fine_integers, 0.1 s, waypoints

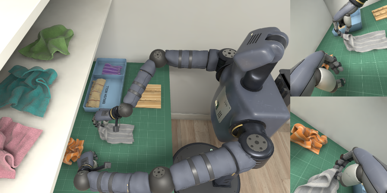R 703 -31 858, 27 -3 -96, 96 -10 27, 0, tips 15 41 123, 23 56 124, 7 57 125, -10 43 56, -22 42 51. L 687 171 851, -12 -22 -97, -47 87 -14, 16, tips 15 -31 125, 24 -62 125, 6 -62 125, -10 -40 66, -21 -39 59. Base. Camera 427 546 1840, 3 -63 -78, -100 -5 0
70322,-3072,85772,21734,19651,2686,21,1494,4094,12274,2303,5552,12449,651,5678,12493,-1004,4335,5569,-2186,4154,5076,68683,17121,85144,6960,-28796,2795,1649,1499,-3066,12467,2351,-6200,12529,607,-6230,12523,-990,-3996,6563,-2148,-3947,5927,0,0,0

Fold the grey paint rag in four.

69279,-3121,85774,21921,18804,2984,0,1629,4840,12020,2227,5128,12294,637,5291,12307,-1016,4361,5546,-2149,4153,5079,68658,17173,85144,6962,-28798,2799,1780,1521,-3012,12477,2334,-6274,12501,584,-6256,12528,-994,-3987,6561,-2125,-3948,5929,-7,0,1
